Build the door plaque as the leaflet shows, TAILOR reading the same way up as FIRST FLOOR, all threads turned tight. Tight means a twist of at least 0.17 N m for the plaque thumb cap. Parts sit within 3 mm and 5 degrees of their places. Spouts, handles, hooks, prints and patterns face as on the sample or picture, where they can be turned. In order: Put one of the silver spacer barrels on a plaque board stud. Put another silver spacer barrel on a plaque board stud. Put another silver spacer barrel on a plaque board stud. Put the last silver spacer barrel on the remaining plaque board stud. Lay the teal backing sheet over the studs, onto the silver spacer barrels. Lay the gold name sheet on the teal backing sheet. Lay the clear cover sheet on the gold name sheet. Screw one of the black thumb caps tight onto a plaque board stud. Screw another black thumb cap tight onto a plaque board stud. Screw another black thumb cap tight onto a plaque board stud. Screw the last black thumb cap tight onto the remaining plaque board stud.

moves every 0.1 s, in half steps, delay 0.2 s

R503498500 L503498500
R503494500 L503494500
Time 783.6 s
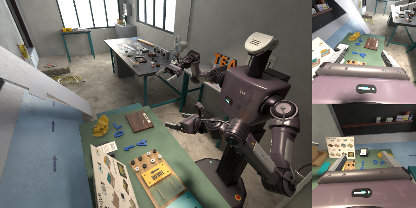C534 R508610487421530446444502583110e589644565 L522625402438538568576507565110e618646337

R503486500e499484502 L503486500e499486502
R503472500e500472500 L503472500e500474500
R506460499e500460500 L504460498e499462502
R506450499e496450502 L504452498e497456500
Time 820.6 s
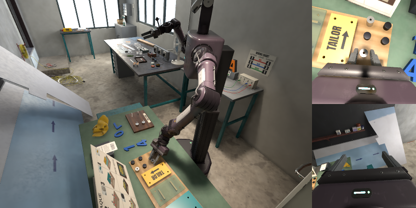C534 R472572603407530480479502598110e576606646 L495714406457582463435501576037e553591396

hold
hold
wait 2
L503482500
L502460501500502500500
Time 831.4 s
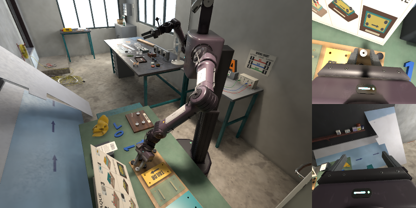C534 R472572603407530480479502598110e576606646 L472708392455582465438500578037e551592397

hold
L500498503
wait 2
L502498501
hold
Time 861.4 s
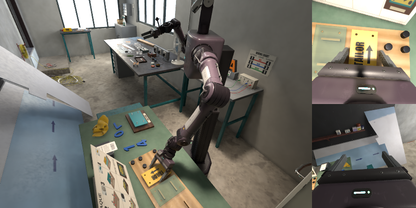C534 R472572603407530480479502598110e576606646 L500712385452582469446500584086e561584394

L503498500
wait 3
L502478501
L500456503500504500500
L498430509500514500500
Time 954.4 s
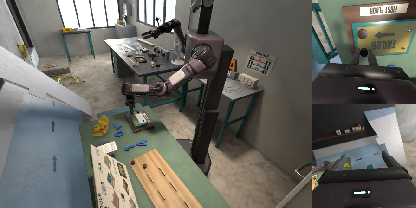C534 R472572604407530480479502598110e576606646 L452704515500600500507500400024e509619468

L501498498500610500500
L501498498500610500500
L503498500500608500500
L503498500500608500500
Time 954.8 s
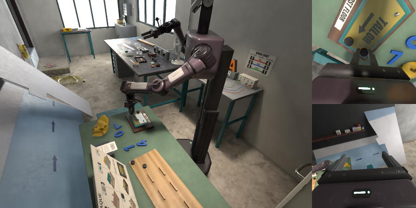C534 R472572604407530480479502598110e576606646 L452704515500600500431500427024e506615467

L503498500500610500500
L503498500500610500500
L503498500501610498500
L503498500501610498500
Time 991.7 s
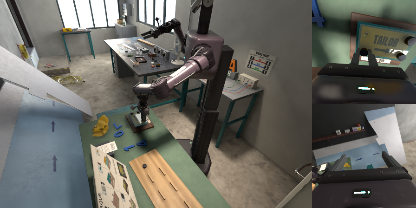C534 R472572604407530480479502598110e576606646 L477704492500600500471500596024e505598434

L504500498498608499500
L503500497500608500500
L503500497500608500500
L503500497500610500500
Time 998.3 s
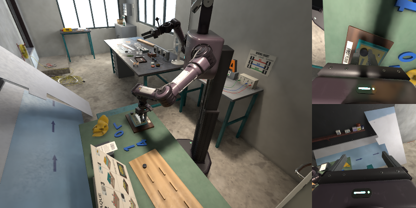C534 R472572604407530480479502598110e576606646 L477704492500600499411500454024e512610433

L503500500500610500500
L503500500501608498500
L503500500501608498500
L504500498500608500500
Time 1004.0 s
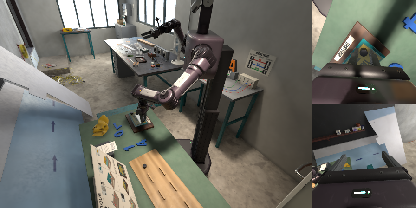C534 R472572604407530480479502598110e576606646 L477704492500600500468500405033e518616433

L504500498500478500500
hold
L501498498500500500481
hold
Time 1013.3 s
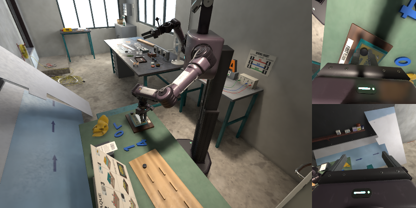C534 R472572604407530480479502598110e576606646 L477704492500600500419500441024e513610432

L504506498500606500500
L504506498500606500500
L504506498500606500500
L505506497500606500500e481476508
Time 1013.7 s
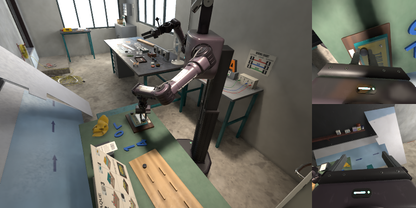C534 R472572604407530480479502598110e576606646 L477704492500600500401500516024e510606432

L505506497500604500500
L505506497500604500500
L505506497500606500500
L505506497500606500500
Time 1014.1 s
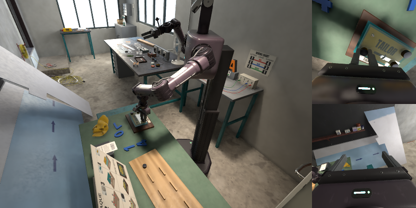C534 R472572604407530480479502598110e576606646 L477704492500600500441500581024e507600433

L505506497500606500500e481474513
L505506497500606500500
L504504495500606500500
L503504497500600500500
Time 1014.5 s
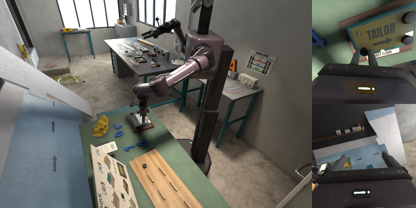C534 R472572604407530480479502598110e576606646 L477704492500600500515500599024e503595435

L503502497500564500500
L503502497500524500500
hold
hold
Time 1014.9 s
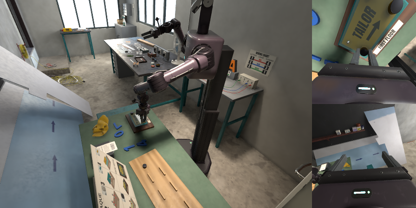C534 R472572604407530480479502598110e576606646 L477704492500600500566500575024e502592436

hold
L501498498500500500512
L501494498
hold
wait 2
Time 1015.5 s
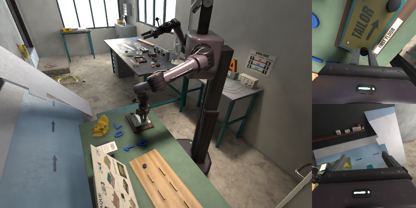C534 R472572604407530480479502598110e576606646 L477704492500600500567500574031e502591436

L503498500
hold
hold
hold
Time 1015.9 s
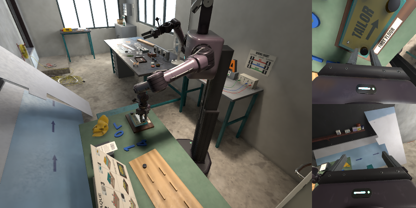C534 R472572604407530480479502598110e576606646 L477704492500600500567500575036e502591436

hold
L503482497500498500500
L504464493500496500503
L504462467500486500500
L505472437500474500500
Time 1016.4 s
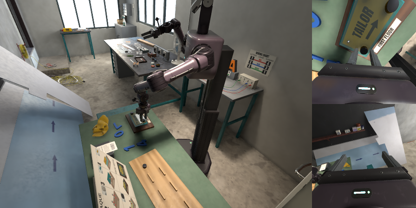C534 R472572604407530480479502598110e576606646 L477700492500600500566500576036e502589434

L506484420500466500500
L506494417500464500500
L507500418500464500500e536486449
L506500420500464500500
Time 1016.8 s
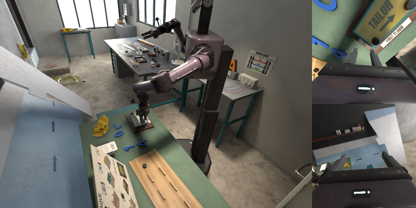C534 R472572603407530480479502598110e576606646 L478696476500600500546500589039e509586422

L506500420500464500500
L507500418500464500500
L507498418500464500500
L506498420500464500500
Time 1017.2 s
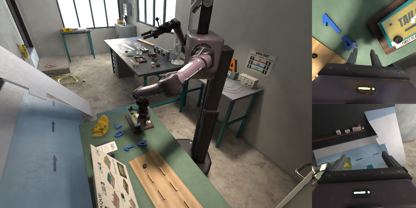C534 R472572604407530480479502598110e576606646 L479696459500600500520500598039e519584411

L505500419500464500500
L505500419500464500500
L506500420500464500500
L508500421500464500500
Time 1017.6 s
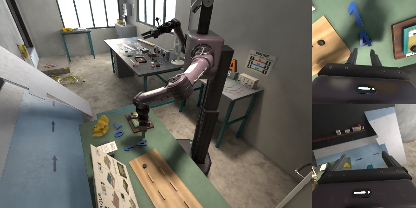C534 R472572603407530480479502598110e576606646 L480696441500600500492500600039e528583404

L506498420499464502500
L506498420499466502500
L506500420500466500500
L507500418500464500500
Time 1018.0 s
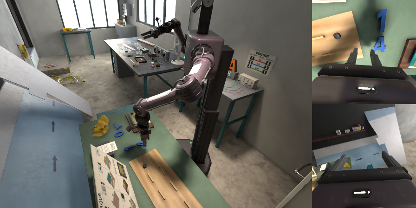C534 R472572603407530480479502598110e576606646 L482696423500600500466500594039e536581400

L506506414500468500500e509494495
L507518415500476500500
L504538439
L505558463
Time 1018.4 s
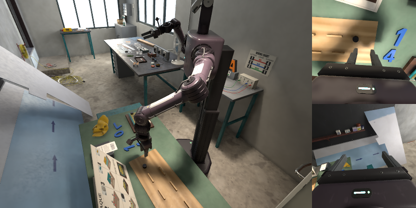C534 R472572603407530480479502598110e576606646 L483698404500600501445499583039e540581398

L501556486
L501542498
L502522501
hold
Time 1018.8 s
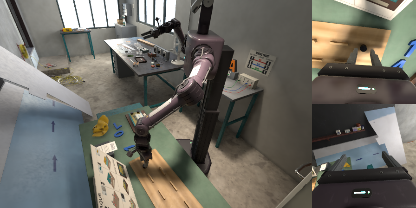C534 R472572603407530480479502598110e576606646 L483710399500600501444500583039e535586401

hold
hold
hold
hold
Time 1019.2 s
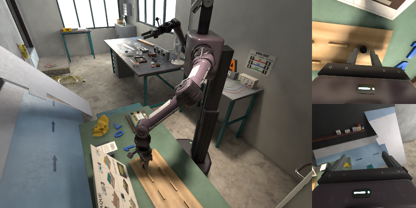C534 R472572603407530480479502598110e576606646 L483711399500600500444500583039e535586401

hold
hold
L502498504
hold
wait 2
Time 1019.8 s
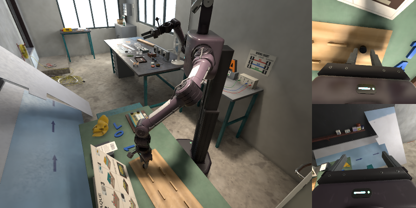C534 R472572603407530480479502598110e576606646 L483711400500600500444500583039e535586401

L503504500500498500500
L506510499497496500500
L506514499
L503514500
L503514500
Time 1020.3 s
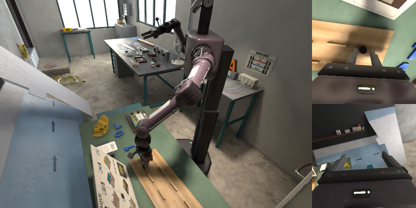C534 R472572603407530480479502598110e576606646 L483713400500600499443501582039e534588402

L503512500
L502506501
hold
hold
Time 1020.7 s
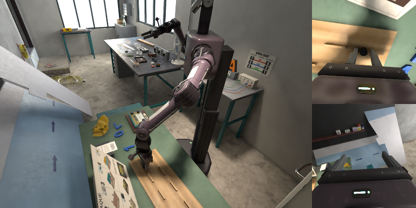C534 R472572603407530480479502598110e576606646 L483716399500600499443501582039e533589403

L503498500500500500475
hold
hold
hold
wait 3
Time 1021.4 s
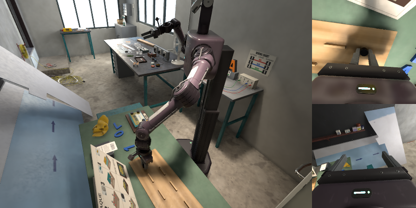C534 R472572603407530480479502598110e576606646 L483716399500600499443501582024e533589403

hold
L502478501500498500500
L502456501500494500500
L502436501502482501500
L502424507500472500500
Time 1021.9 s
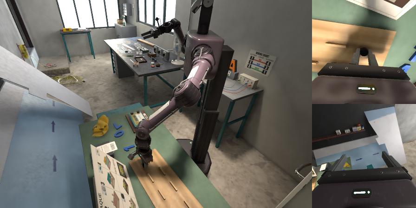C534 R472572603407530480479502598110e576606646 L483711399500600499441501581024e535587401

L498430522500466500500
L493444541500464500500
L489468558501462498500
L487488567501462498500
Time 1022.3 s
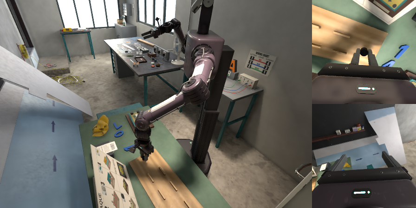C534 R472572603407530480479502598110e576606646 L483697404499600499423500564024e541581398

L487498572500462500500
L487498572500462500500e470506514
L489498571500464500500e465508518
L487498572500464500500e468508517
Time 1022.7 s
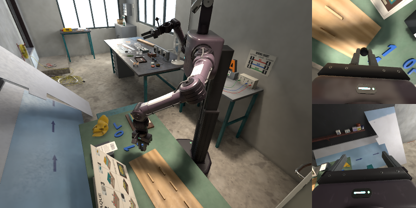C534 R472572603407530480479502598110e576606646 L479695419500600500408500539024e537582400

L489500571500462500500
L487498570500462500500
L487498570500462500500
L487498572500462500500
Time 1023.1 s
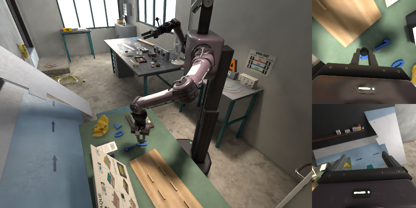C534 R472572603407530480479502598110e576606646 L476695434500600500401500512024e530585404

L487500572500462500500
L487500570502462501500
L487498570502462501500
L487498570500462500500
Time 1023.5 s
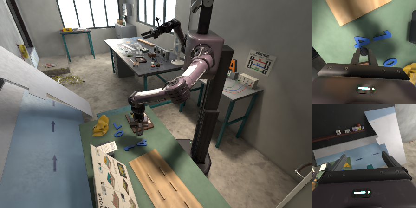C534 R472572603407530480479502598110e576606646 L473695450500600500401500483024e523589410

L487498570500462500500
L487500570500462500500e462514544
L489498571500464500500
L486498574500464500500
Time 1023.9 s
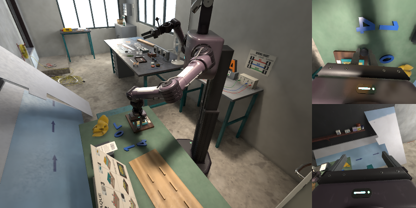C534 R472572603407530480479502598110e576606646 L469695466500600500410500456024e515593418

L487506580500470500500
L485514581502478501500
L490526556
L496532527
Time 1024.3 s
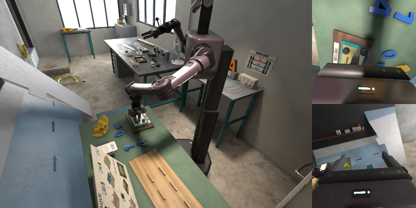C534 R472572604407530480479502598110e576606646 L466697483500600500423500437024e508598430

L501520508500500500500
hold
L503500497
hold
